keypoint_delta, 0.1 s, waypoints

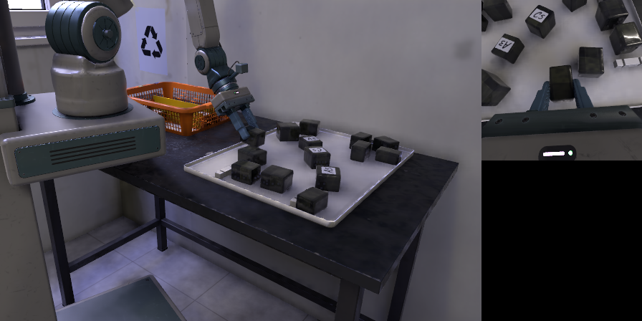R 34 320 974, 50 76 -41, -64 1 -77, 38. Base. Camera 379, 1 38 92, 100 -3 0

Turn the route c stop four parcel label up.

R542441483447539527444539542 B500500500
